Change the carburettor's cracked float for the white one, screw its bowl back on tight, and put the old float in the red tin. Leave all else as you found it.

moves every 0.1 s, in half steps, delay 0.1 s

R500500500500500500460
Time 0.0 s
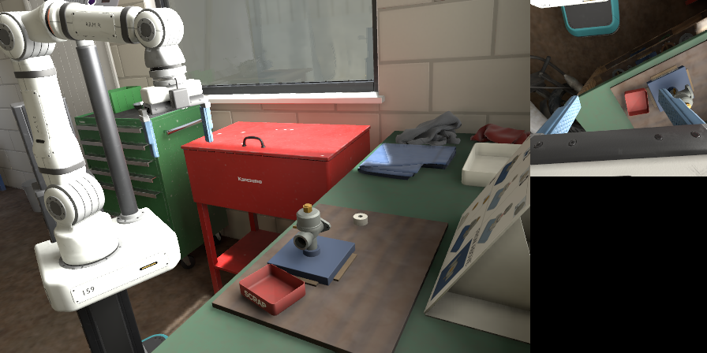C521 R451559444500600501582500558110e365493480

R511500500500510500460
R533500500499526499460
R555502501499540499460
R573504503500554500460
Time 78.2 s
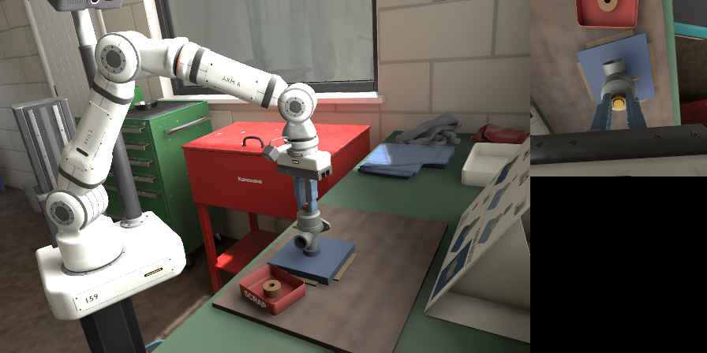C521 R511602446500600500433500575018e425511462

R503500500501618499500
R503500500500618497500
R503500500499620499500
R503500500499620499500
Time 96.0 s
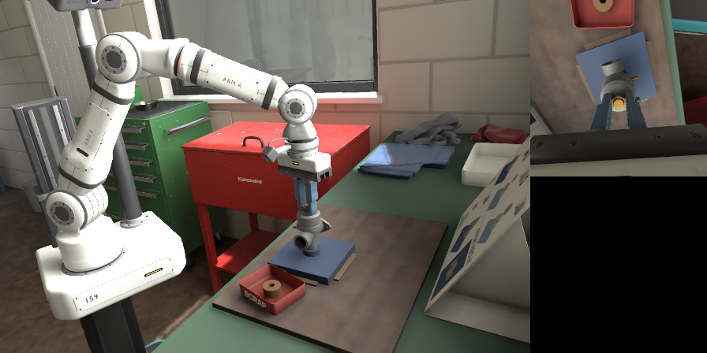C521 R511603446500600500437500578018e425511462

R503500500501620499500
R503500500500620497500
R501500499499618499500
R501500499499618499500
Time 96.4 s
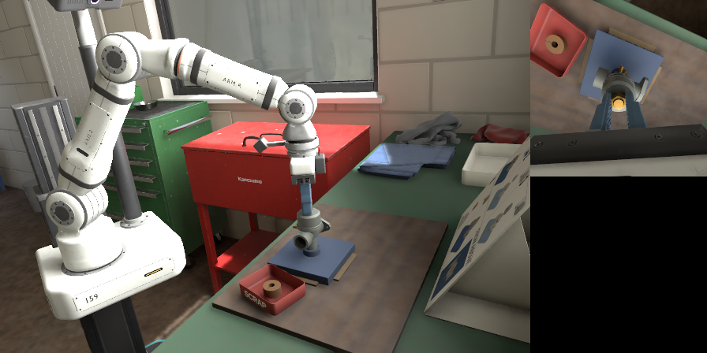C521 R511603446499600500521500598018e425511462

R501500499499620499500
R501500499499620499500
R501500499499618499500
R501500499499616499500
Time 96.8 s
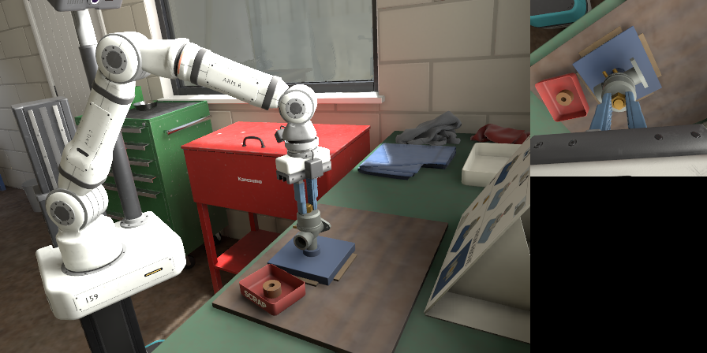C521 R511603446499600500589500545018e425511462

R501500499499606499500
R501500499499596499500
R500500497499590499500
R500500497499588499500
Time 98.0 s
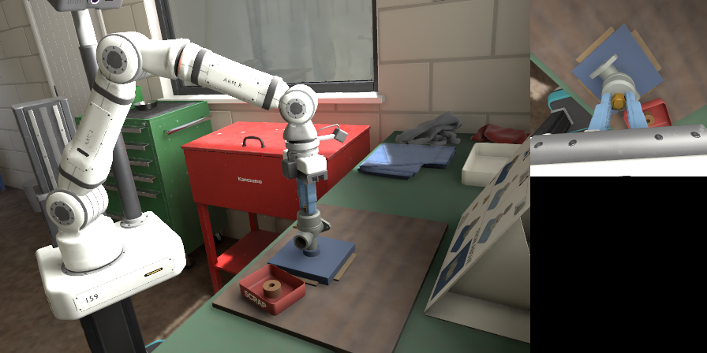C521 R511603446500600500540500408020e425511462

R499500499500500500516
hold
hold
hold
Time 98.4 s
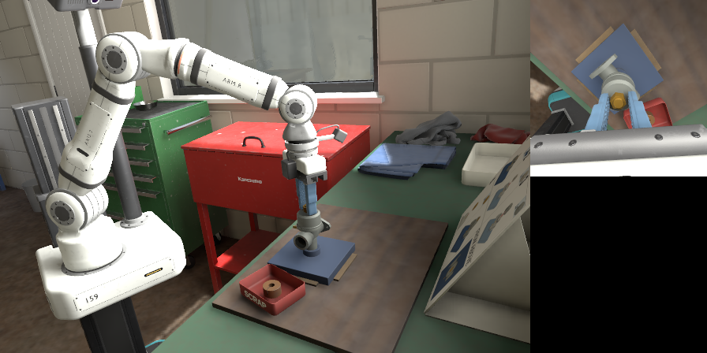C521 R511603446500600500540500408031e425511462

hold
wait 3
R500482500500500500540
R500462500500500500540
R496442501500500500540
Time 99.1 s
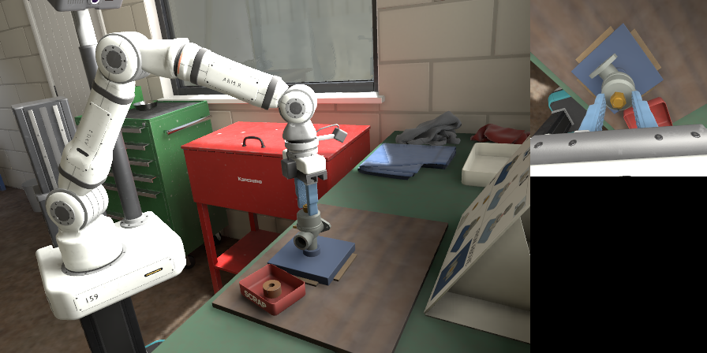C521 R511602446500600500540500408036e425511462

R491432503500500500540
R477426505500500500540
R461424508500500500540
R443432512500500500540
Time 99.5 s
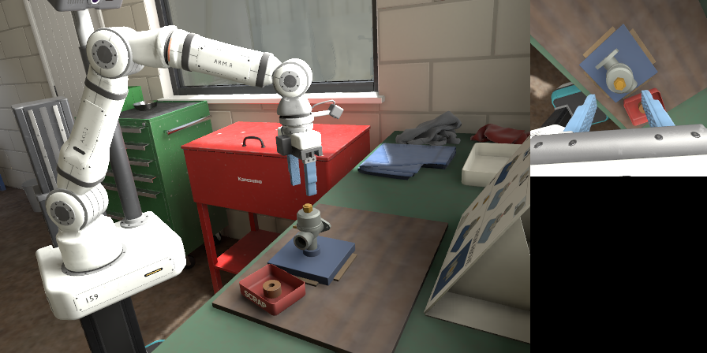C521 R509588446500600500540500408067e419507463

R432446514500500500534
R429462514
R434472512
R449482509
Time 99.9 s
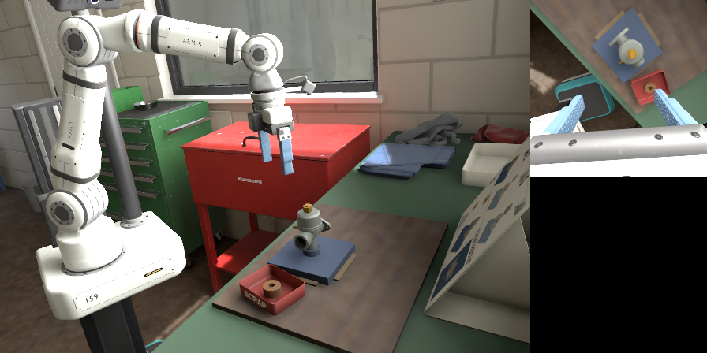C521 R495576449500600500540500408103e405500466

R461490508
R479496503
R493498501
hold
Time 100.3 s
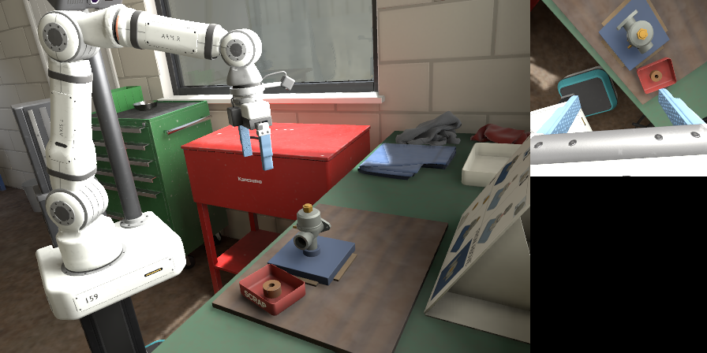C521 R487573450500600500540500408110e396497467

hold
hold
hold
hold
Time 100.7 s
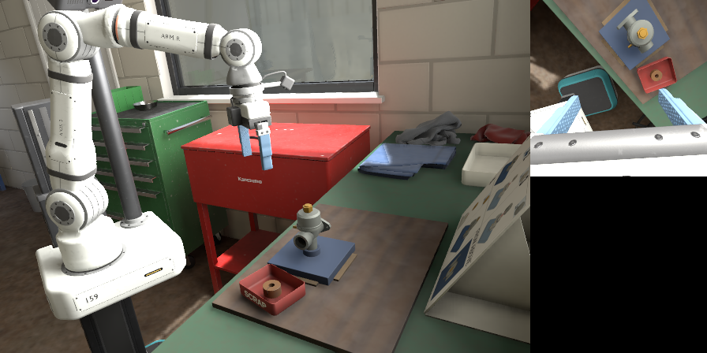C521 R487573450500600500540500408110e396497467

hold
hold
hold
hold
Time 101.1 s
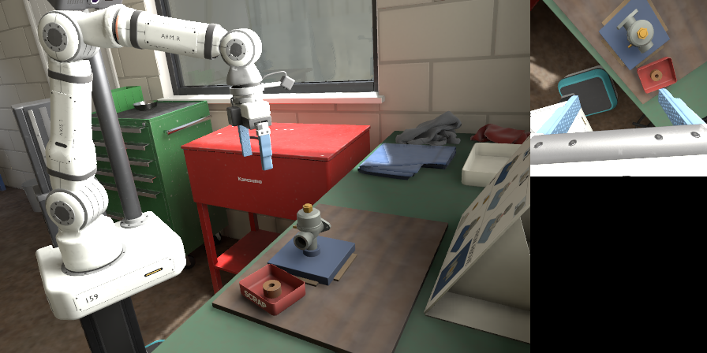C521 R487573450500600500540500408110e396497467

done
